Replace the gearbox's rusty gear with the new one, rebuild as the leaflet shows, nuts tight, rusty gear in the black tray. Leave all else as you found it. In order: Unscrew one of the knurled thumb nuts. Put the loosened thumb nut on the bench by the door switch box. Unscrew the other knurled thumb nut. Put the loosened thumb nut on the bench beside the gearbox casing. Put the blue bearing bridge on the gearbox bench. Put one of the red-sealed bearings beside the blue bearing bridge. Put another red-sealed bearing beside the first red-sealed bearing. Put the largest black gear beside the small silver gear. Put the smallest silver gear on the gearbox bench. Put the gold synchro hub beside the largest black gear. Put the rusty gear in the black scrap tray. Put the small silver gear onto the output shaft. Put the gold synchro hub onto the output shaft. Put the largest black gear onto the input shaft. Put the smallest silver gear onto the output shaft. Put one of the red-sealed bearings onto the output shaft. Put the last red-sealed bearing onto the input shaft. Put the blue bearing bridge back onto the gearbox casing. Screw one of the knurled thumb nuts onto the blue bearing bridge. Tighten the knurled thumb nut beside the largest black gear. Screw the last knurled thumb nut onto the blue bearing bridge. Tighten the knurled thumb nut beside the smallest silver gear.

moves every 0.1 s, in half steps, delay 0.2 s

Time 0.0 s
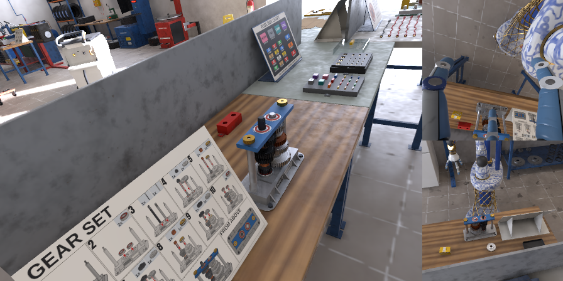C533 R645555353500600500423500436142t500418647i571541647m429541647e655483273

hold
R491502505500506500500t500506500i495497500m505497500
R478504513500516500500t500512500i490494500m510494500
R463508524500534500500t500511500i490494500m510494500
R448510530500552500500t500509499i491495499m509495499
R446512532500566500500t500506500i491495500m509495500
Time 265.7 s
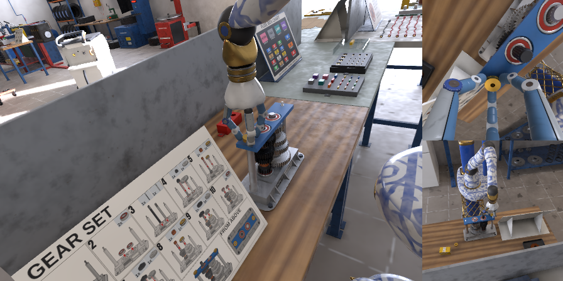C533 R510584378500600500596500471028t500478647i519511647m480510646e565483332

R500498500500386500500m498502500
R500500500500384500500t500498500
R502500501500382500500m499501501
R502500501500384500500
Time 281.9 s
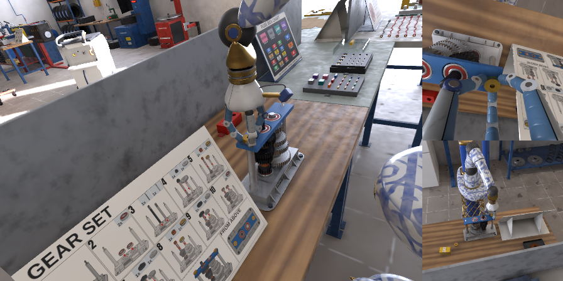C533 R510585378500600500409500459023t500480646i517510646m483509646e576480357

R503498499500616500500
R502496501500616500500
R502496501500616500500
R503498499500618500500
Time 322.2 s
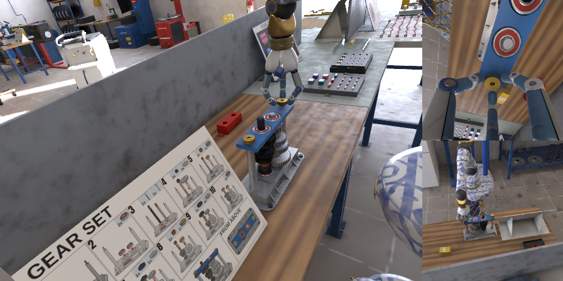C533 R540584422500600501417499555036t500474646i522513646m477513647e588480370

R500500500500384500500
R501500498500384500500
R500500500500384500500
R500500500500384500500
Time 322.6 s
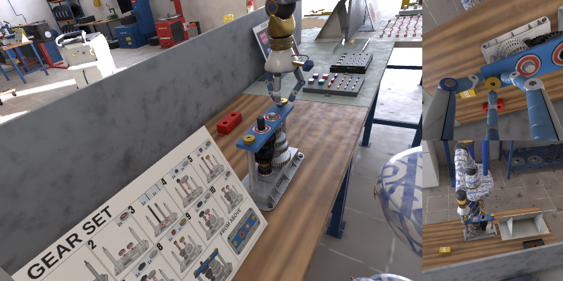C533 R540584422499600500403499474036t500474646i522513646m477513647e591480373

R500500500500384500500
R501500498500384500500
R500500500500384500500
R500500500500386500500
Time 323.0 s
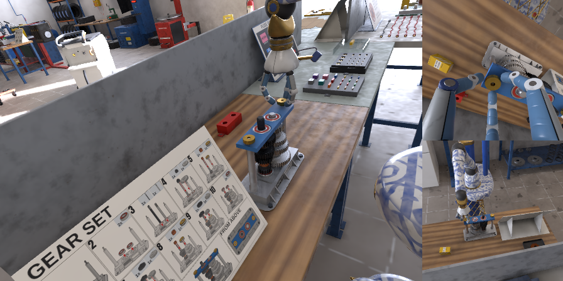C533 R540584422500600500466499406036t500474646i522513646m477513647e595481377

R500500500502386501500
R500500500502386501500e525508524
R500502500500392500500
R502504501500416500500
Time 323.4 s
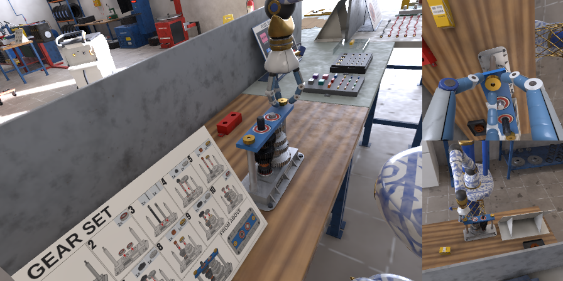C533 R540584422500600500538500407036t500474646i522513646m477513647e599483381

R500504500500444500500e521514522
R501500498500470500500
hold
R500500500
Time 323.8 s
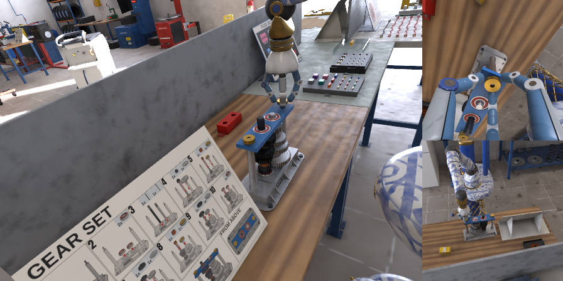C533 R540584422500600500580500440036t500474646i522513646m477513647e603485385

hold
hold
hold
Rt500504500i496498500m504498500
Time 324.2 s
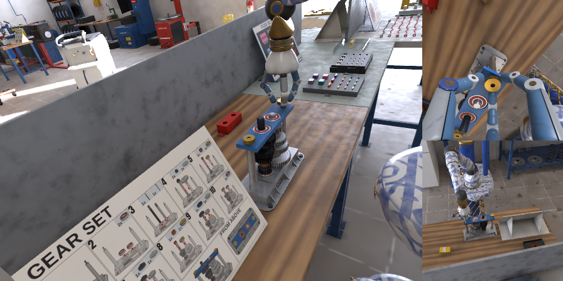C533 R540584422500600500581500442036t500474646i522513646m477513647e603485386

hold
Rt500504501i496498500m504498500
Rt500504501i496498500m504498500
Rt500504500i496498500m505498500
Ri496498498m504498498
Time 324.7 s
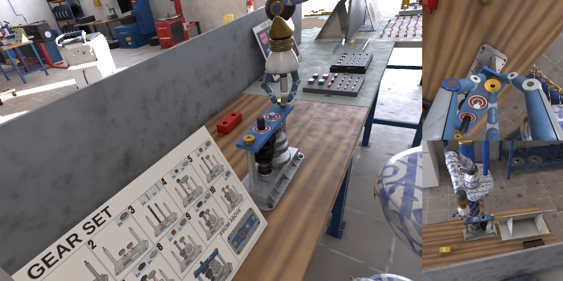C533 R540584422500600500581500442029t500478647i519511647m480511647e603485386

Rt500509496i489493494m512493494
Rt500514492i482489489m518489489
R500500500500510500500t500516491i480489488m520488488e506504507
R500498500500528500500t500515493e509504508
R500498500500556500500i480490489m520489489
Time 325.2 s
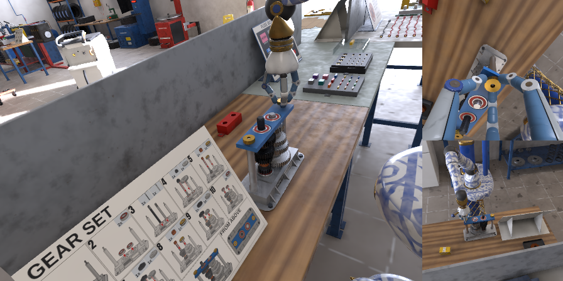C533 R540584422500600500580500440024t500480646i518509646m482510646e604485386

R500498500500586500500
R500498500500606500500
R500498500500614500500
R500498500500616500500
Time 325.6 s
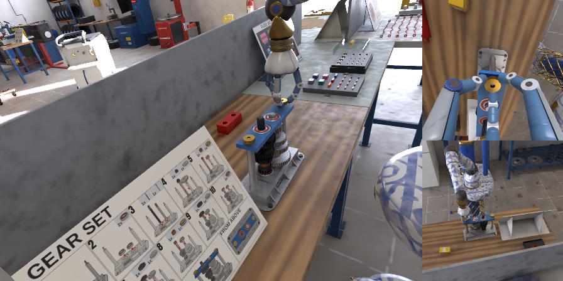C533 R540585422500600500535500406024t500481646i518509646m483511646e602484384

R500498500500616500500
R500498500500618500500i479491489m517487489
R500498500500618500500
R500498500500616500500
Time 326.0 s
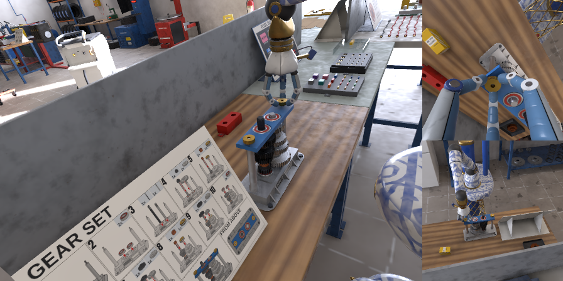C533 R540585422500600500453500412024t500481646i518509646m483511646e597482379

R500498500500616500500
R500498500500616500500
R499498502500618500500
R499496502500616500500
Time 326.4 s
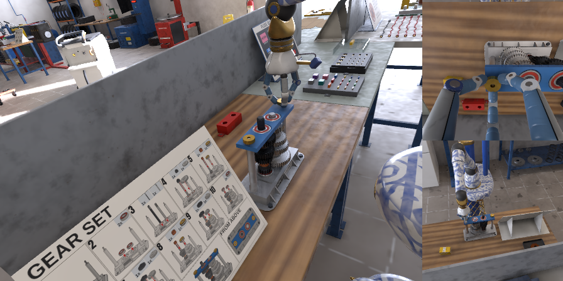C533 R540585422500600500403500478024t500481646i518509646m483511646e593481375

R499496502500616500500i479492489m517487490
R500498500500616500500
R500498500502616501500
R501498503502616501500
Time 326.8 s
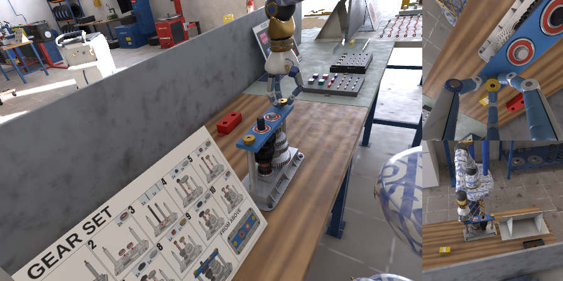C533 R540585422500600500419500559024t500480646i517509646m483510646e589480372

R501498503500616500500
R501498503500616500500
R502498501500618500500
R502498501502616501500
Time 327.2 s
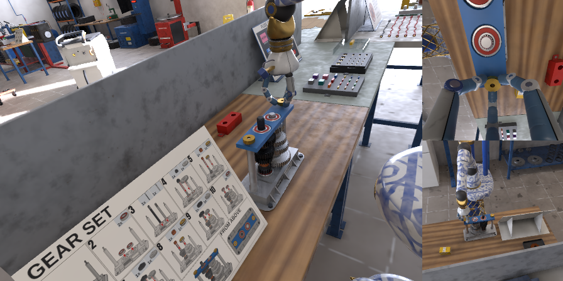C533 R540585422500600500491500600024t500480646i517510646m483510646e585480369

R502498501502616501500
R502496501500616500500
R500498500500616500500
R500498500500616500500
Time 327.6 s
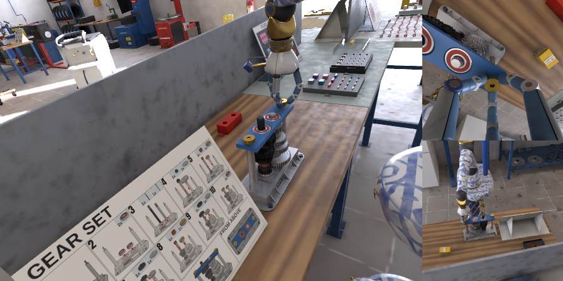C533 R540585422500600500569500572024t500480646i517510646m482510646e581480365

R500496500502616501500
R502496501500618500500t500515492i482491490m518488489
R500498500500618500500
R500498500500616500500
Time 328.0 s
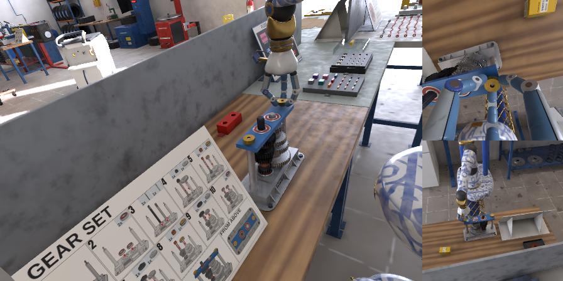C533 R540585422500600500600500496024t500480646i516510646m482510646e577481362

R500496500502614501500e487504486
R500496500500598500500
R500496500500572500500e482506486
R500496500500542500500
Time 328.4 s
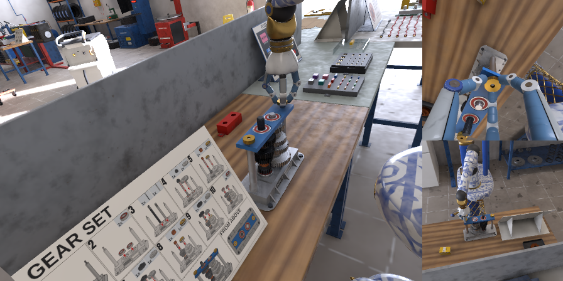C533 R540585422499600500566500425024t500481646i516511646m482510646e573482359

R500496500500518500500i482489490m519487489
hold
hold
R500496500502494501500t500511495i486492493m514490492
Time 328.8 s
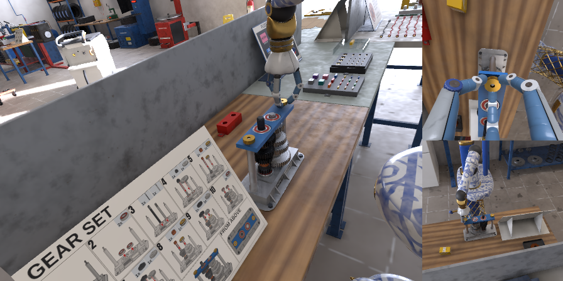C533 R540585422500600500550500413024t500481646i517510646m482510646e571483358

R500494500502488501500t500504499i495497498m505497498e494500493
R500492500500474500500t500499500i501500500m499500500
R500494500500456500500i501500500m499501500
R500496500500428500500t500498499i501500499
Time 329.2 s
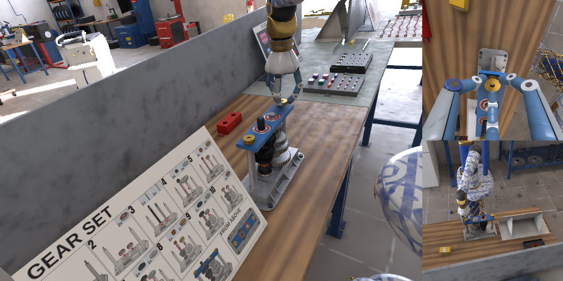C533 R540585422499600500558500419026t500479646i518511647m481510647e571483357

R500498500501404498500i501500499m499501499
R500500500501390498500t500497500i503501500m498502500
R500500500500386500500
R502500501500386500500i502501500
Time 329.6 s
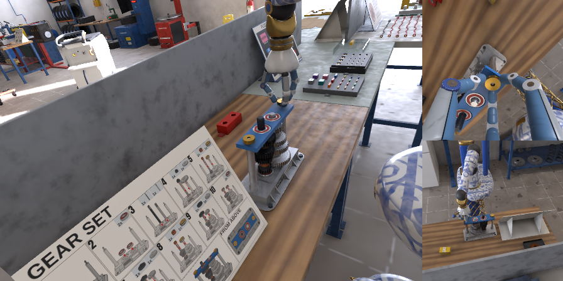C533 R540584422500600500596500470030t500477646i520512646m479512646e574482360

R501500498500384500500t500499500i502501500m499501500
R501500498500384500500t500498500
R500500500500384500500
R500500500500384500500t500499501m499500500
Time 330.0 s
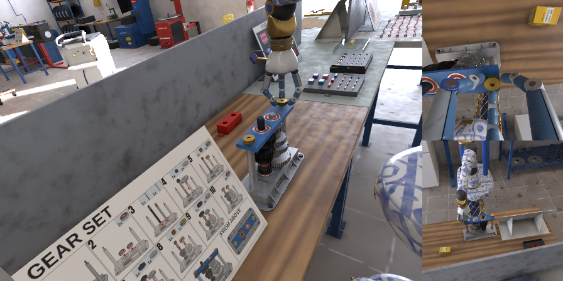C533 R540584422499600500586500551035t500475646i522513646m478513647e579480363

R500500500501384498500
R502498501501386498500
R502498501498384499500
R500500500498384499500
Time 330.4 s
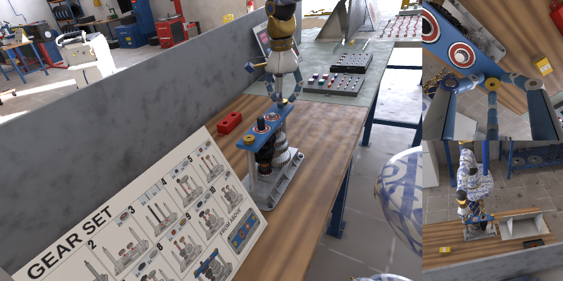C533 R540584422500600501518499598036t500474647i522513646m477513647e583480366

R500502500500386500500
R500500500500384500500
R500498500500384500500
R500500500500384500500
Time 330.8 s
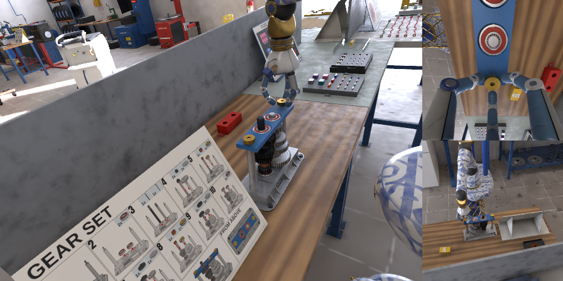C533 R540584422499600500438499579036t500474647i522513646m477513647e586480369

R500500500501384498500
R500500500501384498500
R500500500500384500500
R500500500500384500500
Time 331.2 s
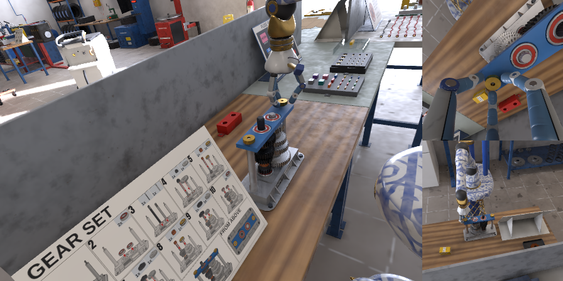C533 R540584422500600500400500506036t500474647i522513646m477513647e590480372

R500500500500384500500
R500500500500386500500
R500500500501384498500
R500500500501384498500
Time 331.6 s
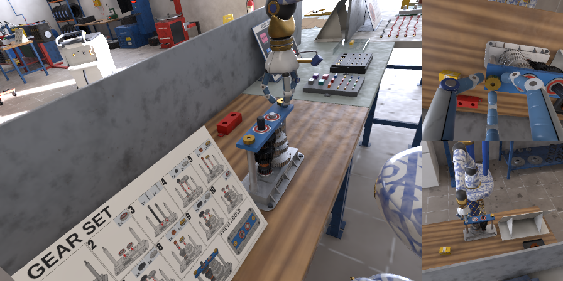C533 R540584422499600500429499429036t500474647i522513646m477513647e593481375

R500500500500382500500
R500500500500384500500
R501500498500384500500
R501502498500386500500e526512526
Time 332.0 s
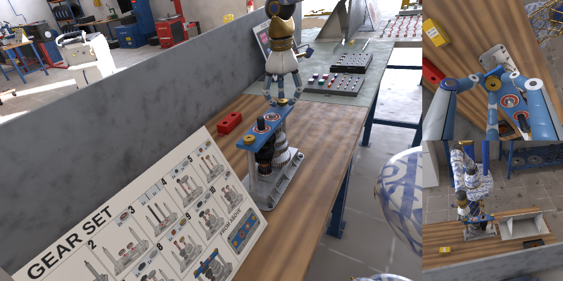C533 R540584422500600500507500400036t500474647i522513646m477513647e597482379

R500502500500392500500
R499502502500416500500
R500502500500444500500e520514524
R500502500500470500500
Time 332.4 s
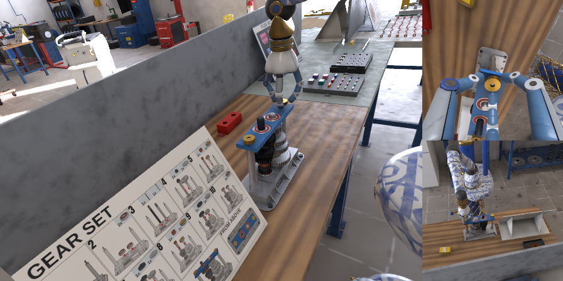C533 R540584422500600500573500432036t500474647i522513646m477513647e602484384

hold
hold
hold
Rt500503500i498499500m503499500
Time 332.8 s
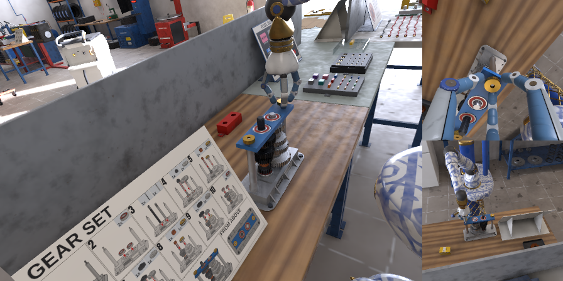C533 R540585422500600500581500442036t500474647i522513646m477513647e604485386

Rt500506500i497498500m505498500
Ri497498500
Rt500506500i496498500m505497500
Rt500501500i496498501m505497500
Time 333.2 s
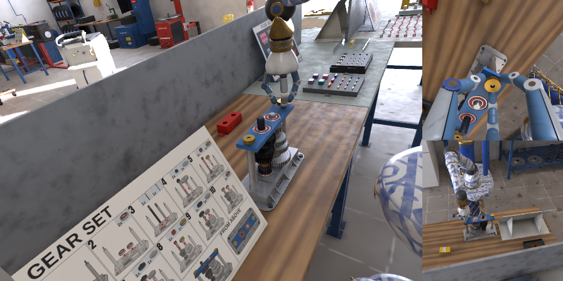C533 R540585422500600500581500442029t500479647i520512646m480512647e604485386

Ri496498500m500499499
R501500498t500507497i494496497m508495496
Rt500520491i480488488m522487487
Rt500526487i474485482m529483481
Rt500524487
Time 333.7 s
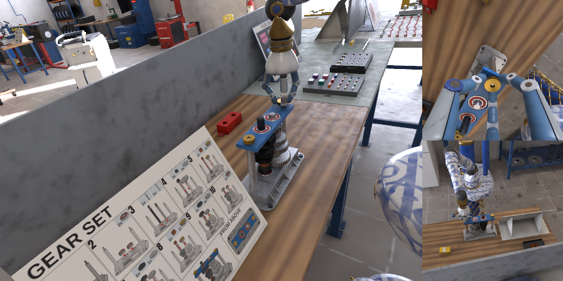C533 R540585422500600500581500442023t500481647i517510646m483510646e604485386

R500498500500502500500t500525486i473484481m529483480
R500498500500518500500t500524487i474485482m527484481e508506508
R500498500500540500500t500523487m527484482
R500498500500570500500m526483482
R501498498500596500500
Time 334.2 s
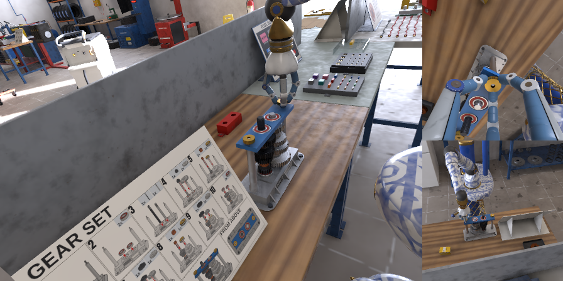C533 R540585422500600500576500435022t500482647i517509646m483511646e604486387

R501498498500612500500t500524487i472485481m528482481
R500498500500616500500t500527484i469483477m531480477
R500498500500616500500t500530482i466481474m534478473
R500498500500616500500t500531480i465480471m535478471
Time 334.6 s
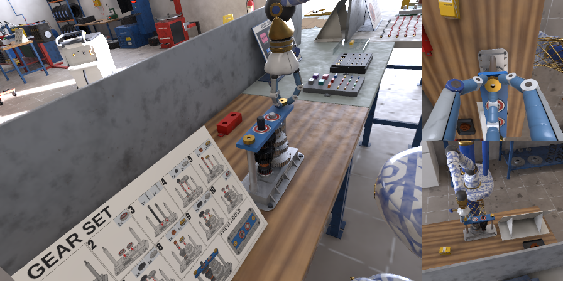C533 R540585422500600500515500401022t500482646i517510646m483511646e600483382

R500498500500616500500
R500498500500616500500
R500498500500616500500
R500498500500616500500
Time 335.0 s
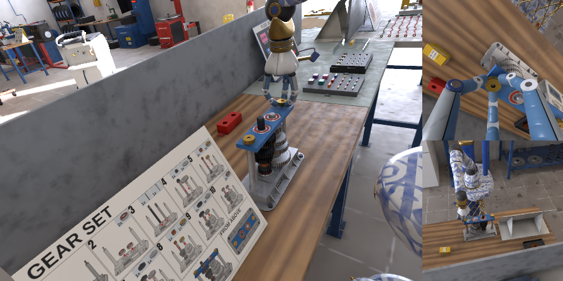C533 R540585422500600500436500423022t500482646i517509646m484511646e595482378

R498498499500614500500
R498498499500616500500t500530481i464481471m534477471
R498496499500616500500
R499496502502616501500
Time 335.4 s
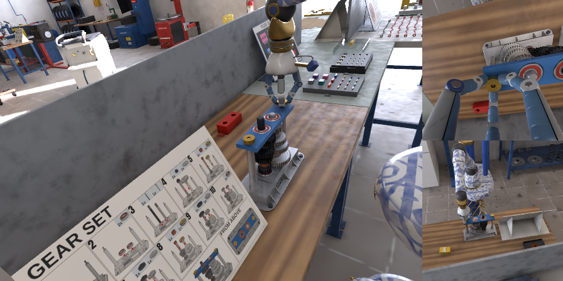C533 R540585422500600500400500497022t500482646i517509646m484511646e591481374

R499498502502616501500
R499498502501618503500
R499496502499616502500
R499496502500616500500
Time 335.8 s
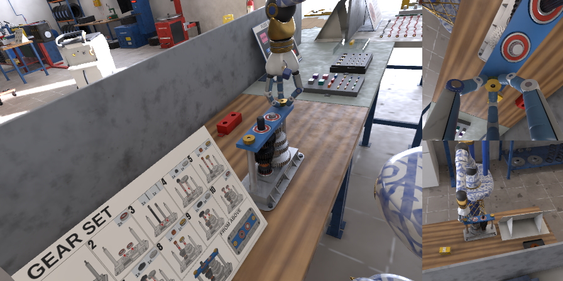C533 R540585421500600500432500573022t500482646i517510646m484510646e587480370

R499498502500614500500
R501496503500614500500
R501496503500616500500
R501496503502616501500
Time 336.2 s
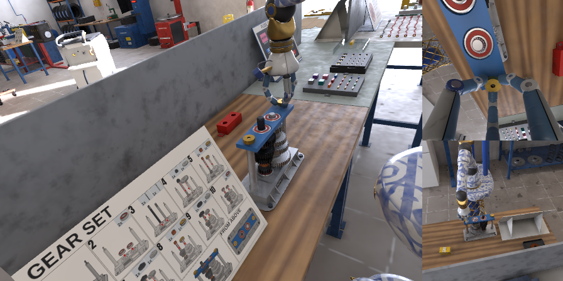C533 R540585421500600500510500600022t500482646i517510646m483510646e584480368

R501496503502618501500
R501496503500616500500
R501496503500608500500
R502496501502598501500
